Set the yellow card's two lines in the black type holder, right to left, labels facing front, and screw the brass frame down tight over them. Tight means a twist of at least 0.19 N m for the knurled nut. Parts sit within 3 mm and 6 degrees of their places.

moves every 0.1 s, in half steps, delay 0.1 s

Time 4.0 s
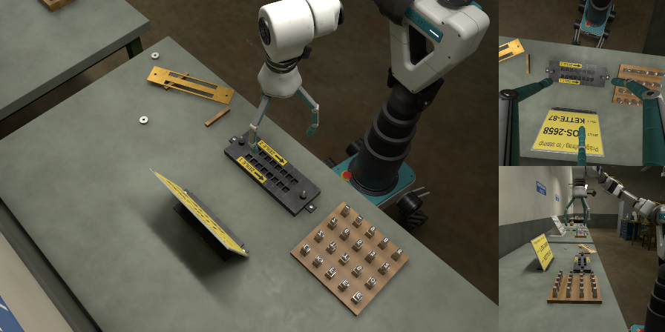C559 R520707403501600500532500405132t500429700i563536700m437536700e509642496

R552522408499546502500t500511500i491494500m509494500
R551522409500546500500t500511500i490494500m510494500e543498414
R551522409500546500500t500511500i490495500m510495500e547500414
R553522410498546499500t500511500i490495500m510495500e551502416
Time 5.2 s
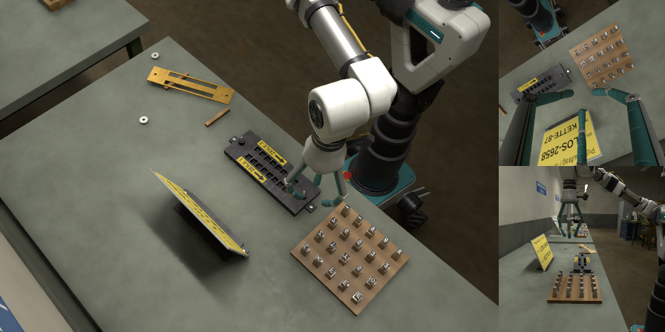C559 R539716369500600501472501404039t500477700i524514700m476514700e529644460

R504498500t500504500i495497500m505497500
Rt500504499i496498499m504498499
Rt500501500i498499500m502499500
hold
R504498500
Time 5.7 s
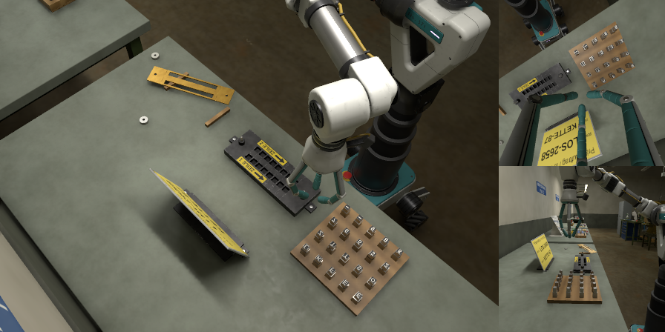C559 R539716369500600500472500404021t500483700i515509700m485509700e529643460

R506496501
hold
hold
R503498499
hold
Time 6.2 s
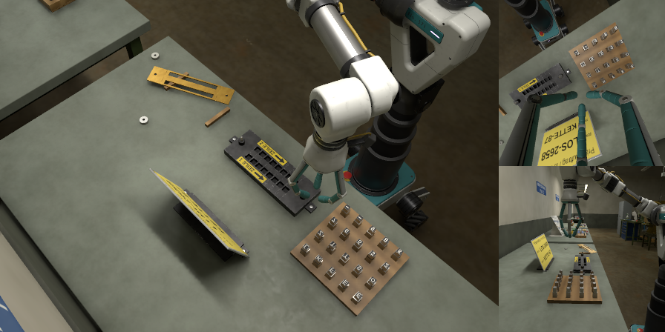C559 R539716369500600500472500404021t500483700i515509700m485509700e529643461

hold
B501501500
B504510500
B510524500
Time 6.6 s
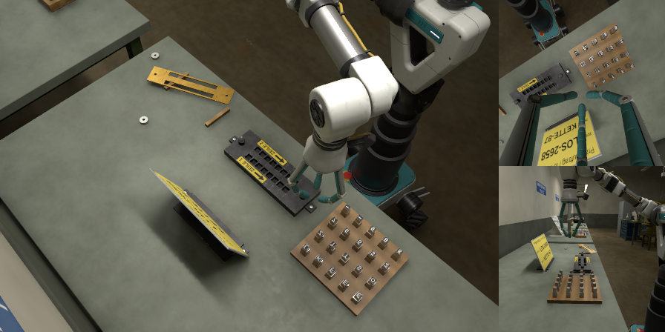C559 R539716369500600500472500404021t500483700i515509700m485509700e529643459

B515540500
B519549500
B519549500
B516541500
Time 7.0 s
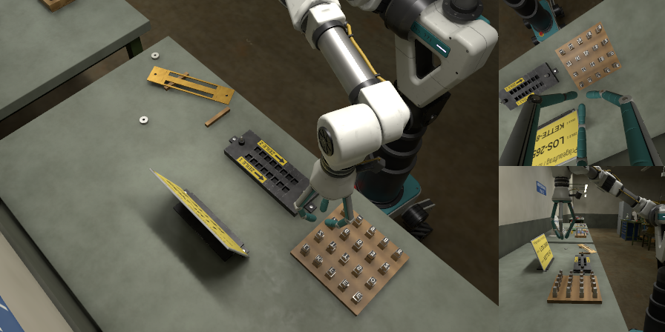C559 R543716352500600500472500404021t500483700i515509700m485509700e534644444

B511526500
hold
hold
hold
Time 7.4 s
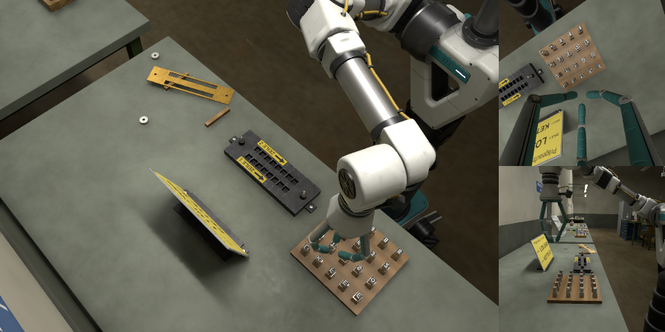C559 R546716340500600501472501404021t500483700i515509700m485509700e534643435

hold
hold
hold
hold
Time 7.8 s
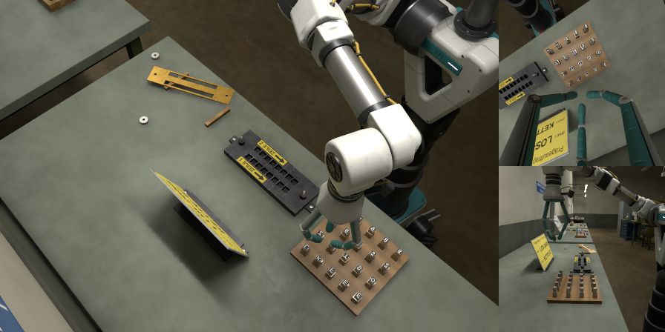C559 R544716343500600500472500404021t500483700i515509700m485509700e535643434

hold
hold
hold
R502514505 B500500500
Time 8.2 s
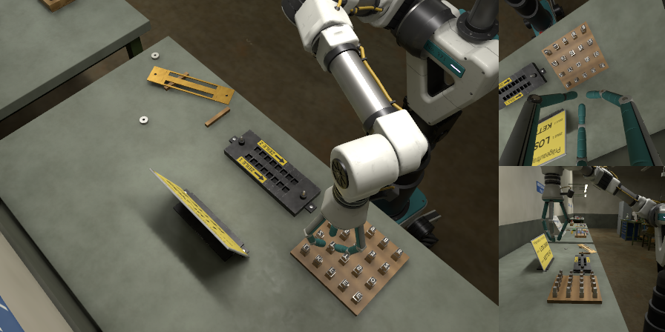C559 R545716342500600500472500404021t500483700i515509700m485509700e535643434

R505534509
R504560515
R505576518
R504580520e474524512
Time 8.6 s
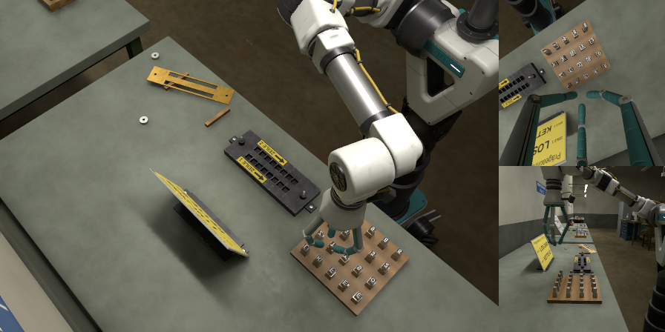C559 R545724344500600500472500404021t500483700i515509700m485509700e532646435

R505574518e478522509
R506558514e486514506
R505542512
R503524508
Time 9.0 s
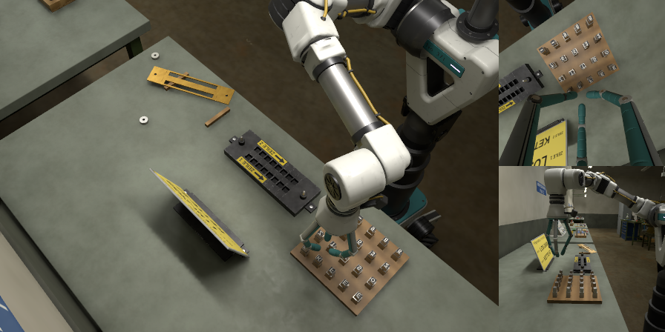C559 R546734346500600500472500404021t500483700i515509700m485509700e529648436

R503512504
hold
hold
R503498499
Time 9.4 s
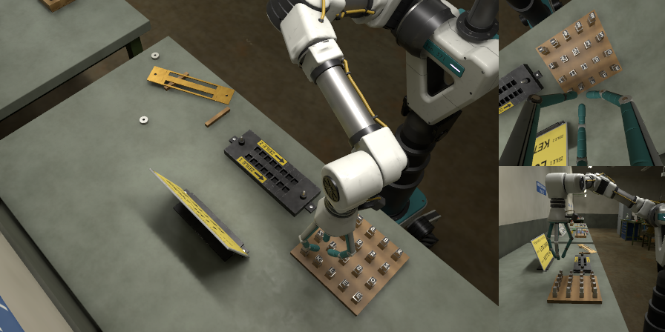C559 R545736347500600500472500404021t500483700i515509700m485509700e528649436

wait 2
R496510507
R488524516
R474546530
R466560537
R468568538
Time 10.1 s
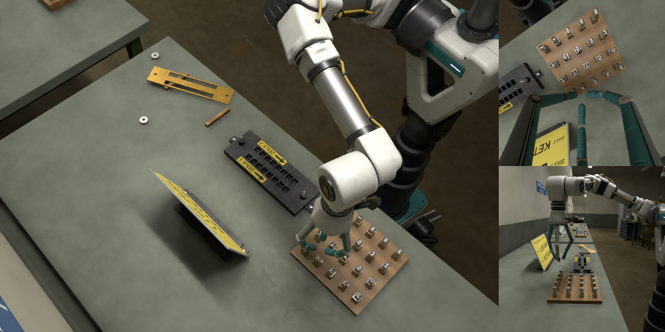C559 R543741350500600500472500404021t500483700i515509700m485509700e525651439

R475568532e472526520
R485560522
R493552510
R498544504
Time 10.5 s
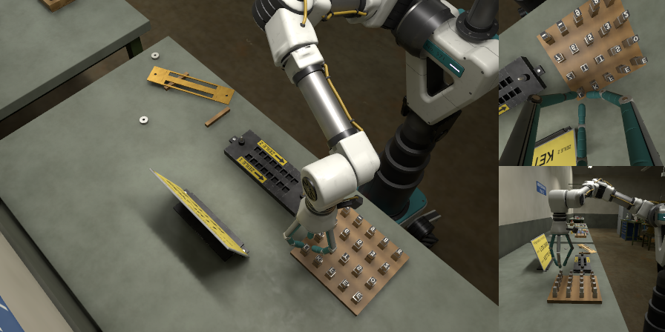C559 R538751355500600500472500404021t500483700i515509700m485509700e521654442

R502534501
R504522502
R504510500
hold
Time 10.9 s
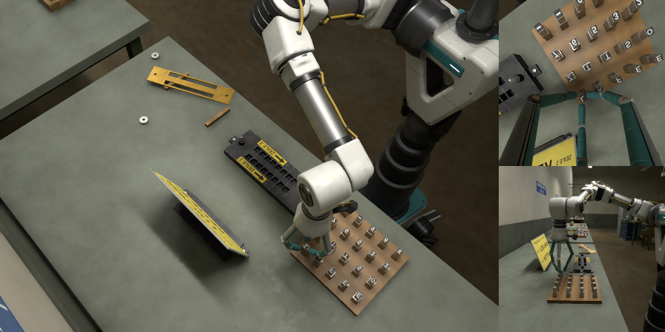C559 R538758355500600500472500404021t500483700i515509700m485509700e520657441

hold
hold
Rt500504500i497498500m503498500
Rt500506500i495497500m505497500
Rt500506500i495497500m505497500
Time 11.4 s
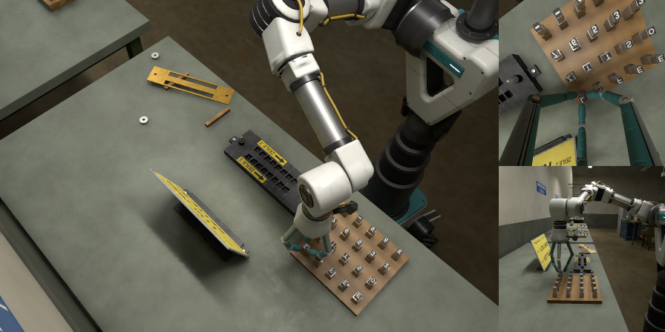C559 R538758355500600500472500404017t500485700i513508700m487507700e520658441

Rt500506500i499499500m501499500
Rt500504498i494497497m506497497
Rt500507496i489494495m511494495
R503496499t500506497
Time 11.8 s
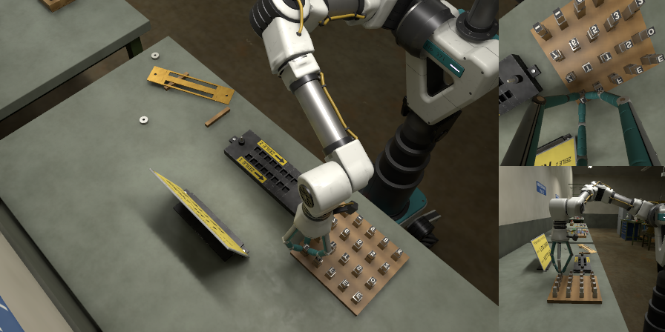C559 R538758355500600500472500404013t500489700i511507700m489507700e520658441

R503478499i491495497m509494497
R502456501
R500424504e506466514
R496406513e504458529
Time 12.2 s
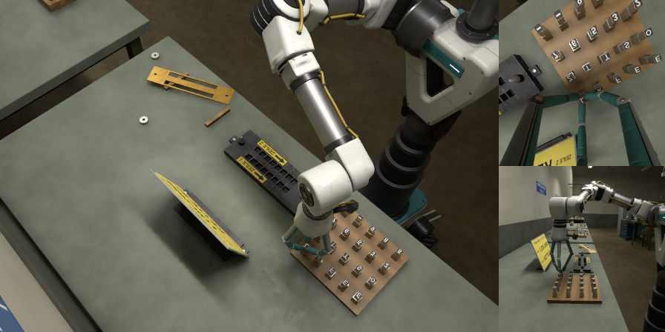C559 R538754355500600500472500404012t500489699i511506699m489507700e520655442

R481412542e492454552
R465436574e474466581
R449464602e461474606
R442482617i490496497e457486615
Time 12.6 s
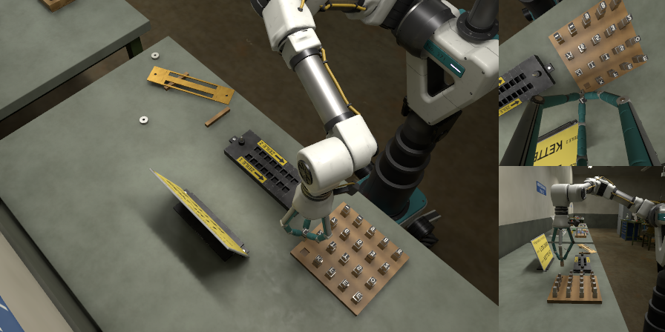C559 R534742363500600500472500404012t500489699i511506699m489507700e517648454

R441494620e459494620
R442496621e464500618
R442498621e469504621
R442498621e475508624
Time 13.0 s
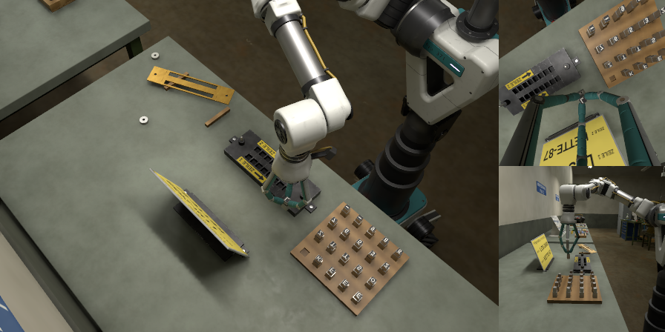C559 R525740380500600499472500404012t500489699i511506700m489507700e512647469

R442498621e481512624
R443498619e486516623
R443498619e492520625
R445498616e496524621
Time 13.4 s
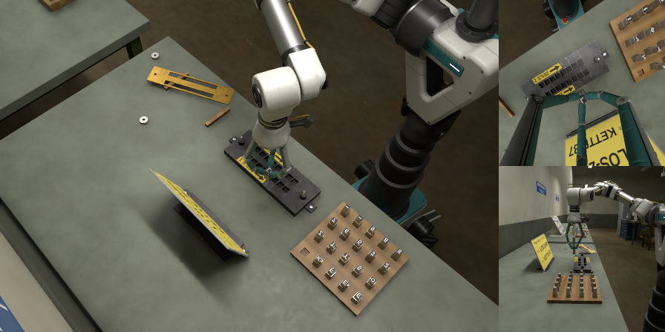C559 R515741400500600500472500404012t500489699i511506700m489507700e509648490

R450506605e500528609
R458516589e500532589
R473530560e498530557
R485542535e496526531
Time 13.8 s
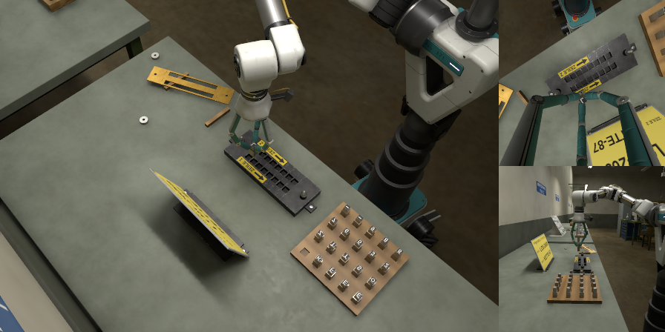C559 R505742420500600500472500404012t500489699i511506700m489507700e508654511

R496544513
R501538503
R503524499
hold
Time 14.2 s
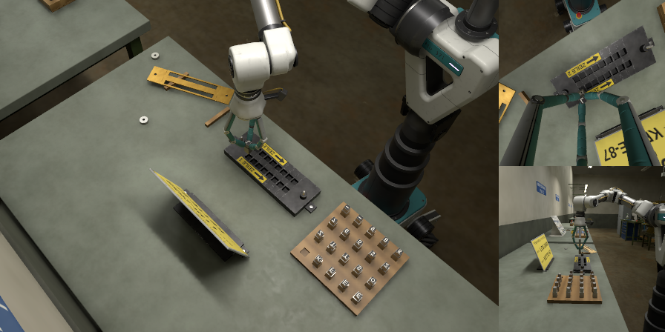C559 R503749423500600500472500404012t500489699i511506700m489507700e507656512

hold
hold
hold
R503508499
R504518497
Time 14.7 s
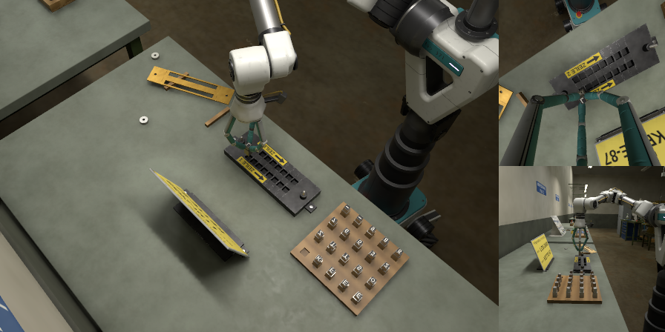C559 R503751423500600500472500404012t500489699i511506700m489507700e507657512

R504528497
R504526497
R503518499i490497497m510494496
hold
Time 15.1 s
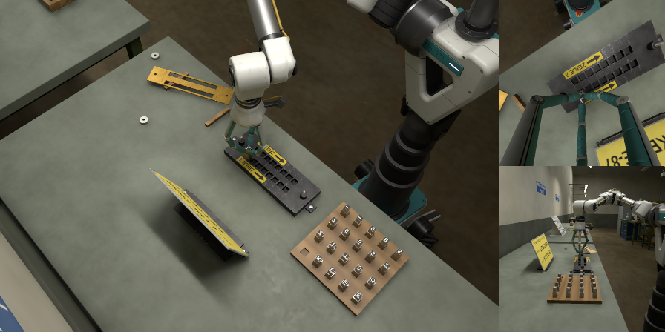C559 R503755422500600500472500404012t500489699i510506700m489507700e506659511

hold
hold
R503506499
R503512499
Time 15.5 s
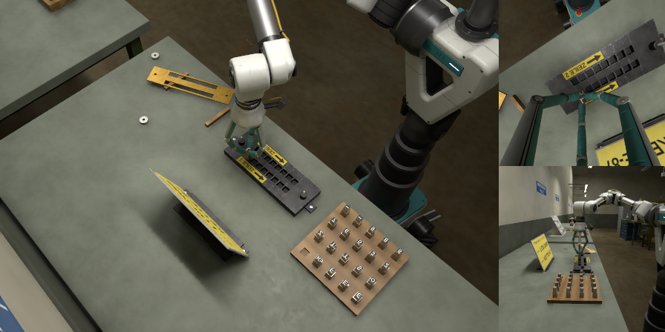C559 R503756422500600500472500404012t500489699i510507700m489506700e506659511

R503512499
R503506499
hold
hold
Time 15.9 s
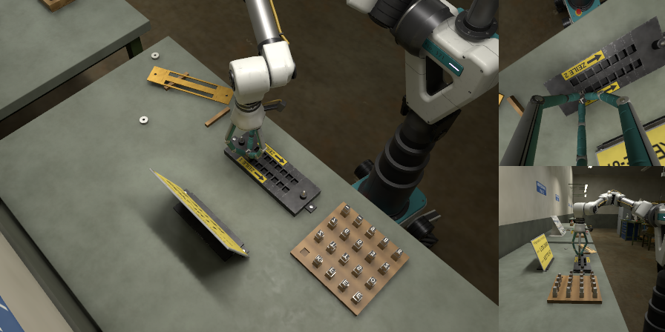C559 R503758422500600500472500404012t500489699i510507700m489506700e506660510

Rt500504499i493496497m508496497
Rt500501500i498499499m503499499
Rt500499500i500501500m499500500
Rt500499500i501501500m499501500
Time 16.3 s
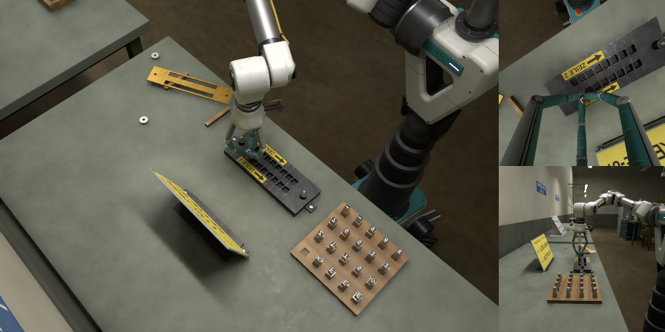C559 R503758422500600500472500404014t500487699i511507700m487507700e506660510

Rt500498500i502501500m498501500
Rt500498500i502501500m498501500
Rt500497500i503502500m497501500
Rm498501500
hold
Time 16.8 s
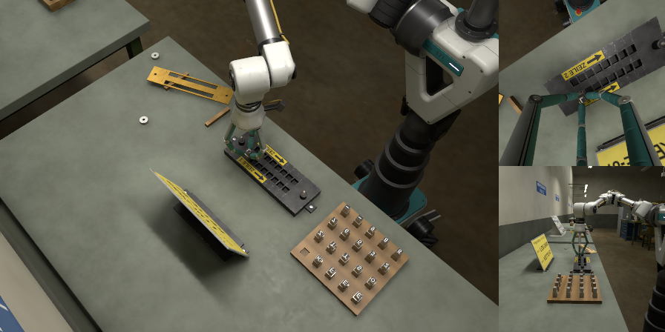C559 R503758422500600500472500404019t500484700i513509700m485508700e506660510

hold
R503494499m501500500
R503478499t500499500i500499500
R507458495
R525448472e507472481
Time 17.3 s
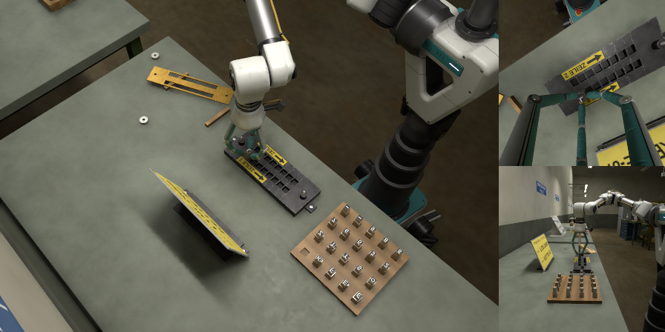C559 R503756422500600500472500404022t500483700i515509700m485509700e506659511

R548448443e506462452
R571464415e503460417
R585480397e501468398
R592494391e503476385
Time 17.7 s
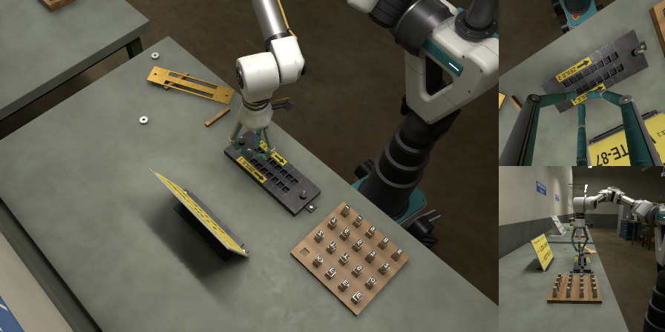C559 R509749415500600500472500404022t500482700i515509700m485509700e507654504

R593498390e508484381
R593498390e512488381
R593498390e518490382
R593498390e525492381
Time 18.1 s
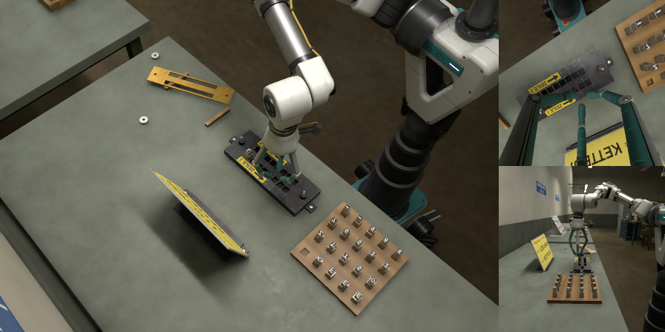C559 R525749395500600501472501404022t500482700i515509700m485509700e509649478

R594498390e532496382
R594498390e535504384
R593498390e542506384
R593498390e547508387
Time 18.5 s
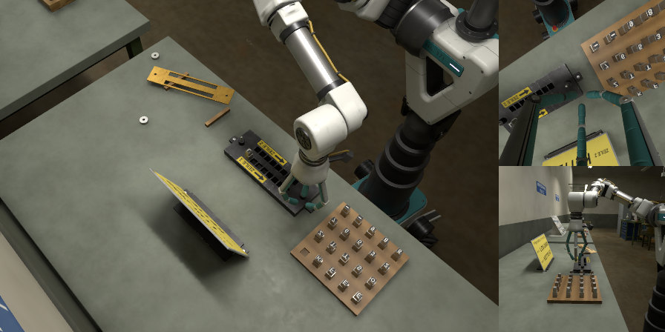C559 R540749377500600501472501404022t500482700i515509700m485509700e516649457

R593498390e555508389
R593498390e558516392
R592498391e565516396
R592498391
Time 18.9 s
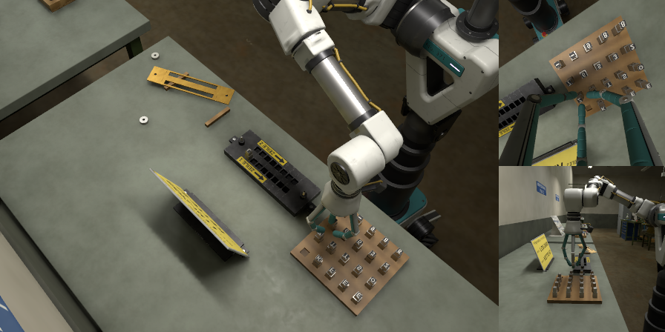C559 R555749359500600501472501404022t500482700i515509700m485509700e526651438

R591500393
R585506401
R571516415e567532424
R552528441
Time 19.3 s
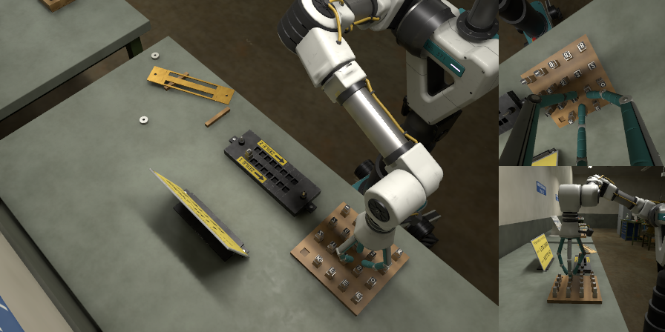C559 R569749342500600501472501404022t500482700i515509700m485509700e538656423

R534538463
R517542484
R507540495
R501526498
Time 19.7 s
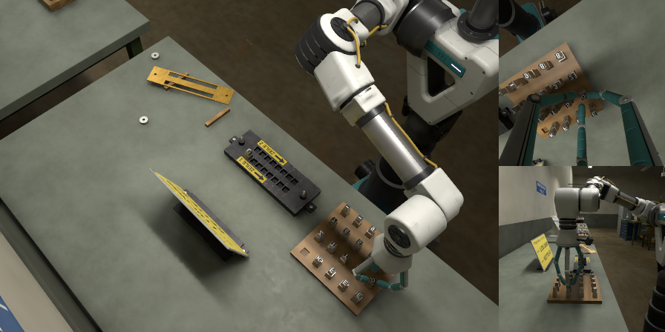C559 R575756335500600501472501404022t500482700i515509700m485509700e542660418

R502512501
hold
hold
hold
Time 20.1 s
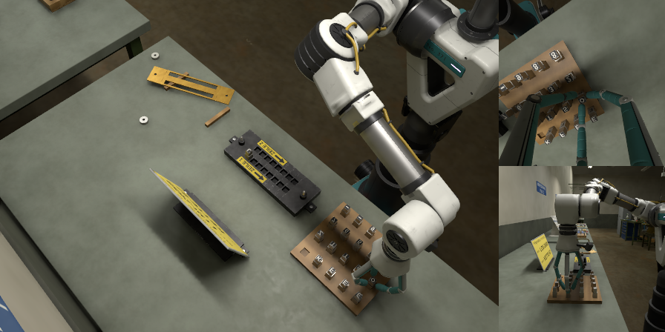C559 R575758335500600500472500404022t500482700i515509700m485509700e542661417

hold
hold
R501498503
R499498502
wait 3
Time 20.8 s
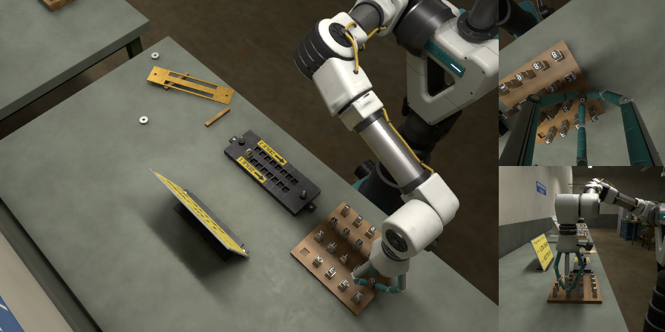C559 R575758335500600500472500404022t500482700i515509700m485509700e542661417

Rt500503500i497498500m503498500
Rt500505500i495497500m505497500
Rt500505500i495497500m505497500
Rt500505500i495497500m505497500
Rt500502499i496498498m504498498
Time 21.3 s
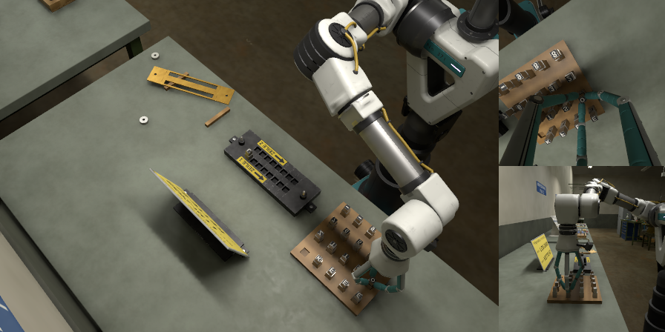C559 R575758335500600500472500404013t500487700i511507700m489506701e542661417

Rt500506497i491495496m509495496
R502496501t500507497i490494495m510494495
R502476501i491495496
R501452503i492495497
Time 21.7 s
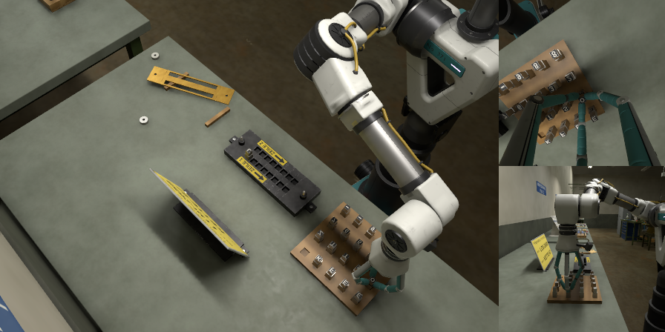C559 R575758335500600500472500404011t500487699i510506699m490506699e541661418

R496420507m509495497e500462518
R488402519e494450530
R465410548e469446554
R441438578e441456578
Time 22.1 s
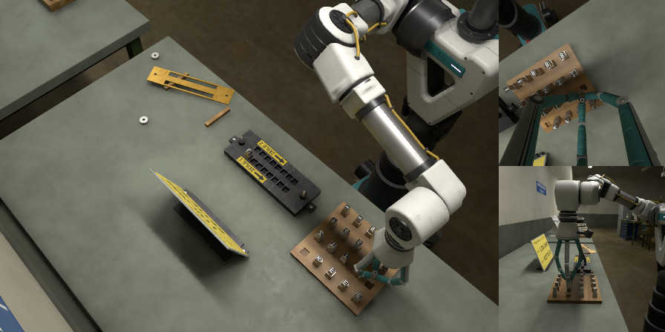C559 R573744337500600500472500404012t500487699i510506699m490506700e540653422

R421470601e423464598
R411488612
R409496616m508494496
R412496615e425488615
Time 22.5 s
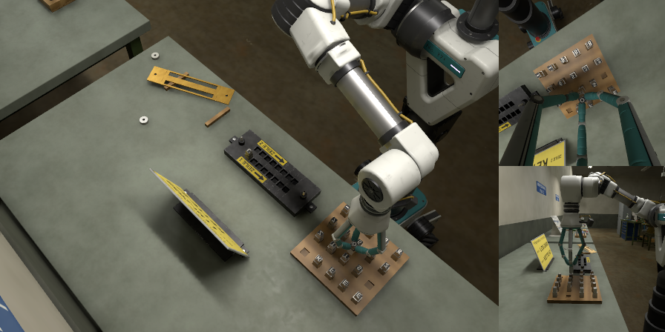C559 R559740355500600500472500404012t500487699i510506699m490506700e527648439

R412498615e433490617
R413498613e441492618
R413498613e445500620
R413498613e450506623
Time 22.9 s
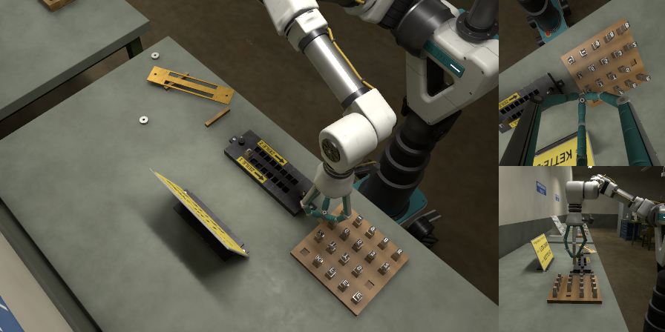C559 R543740373500600499472499404012t500487699i510506699m490506699e516646459

R413498613e457510624
R414498611e465512625
R414498611e471516626
R414498611e477520627
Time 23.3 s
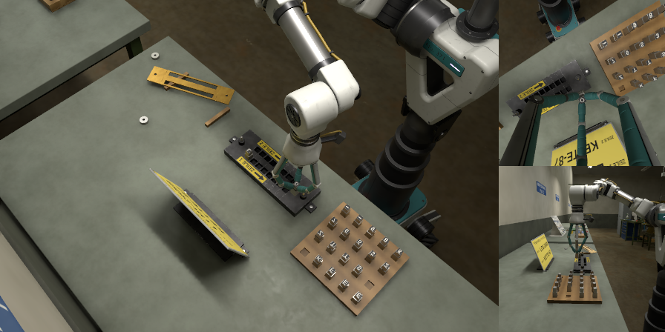C559 R530741390500600500472500404012t500487699i510506699m490506699e511647475

R413498613e483524630
R415498610e489528622
R421504601e493532613
R432512589e496534594
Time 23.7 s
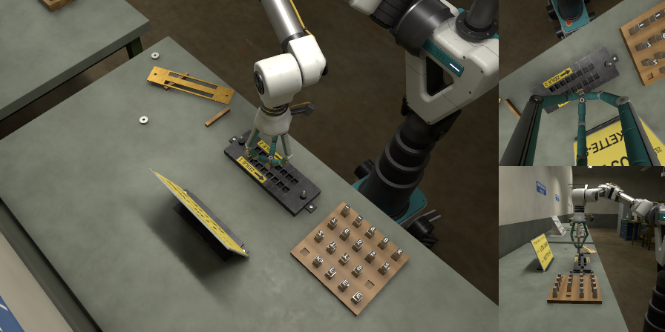C559 R515741408501600499472500404012t500487699i510506699m490506699e508650496

R453528564e496532567
R472540539e494530539
R489546517e492526516
R497542505i493494497m508493497e493520505
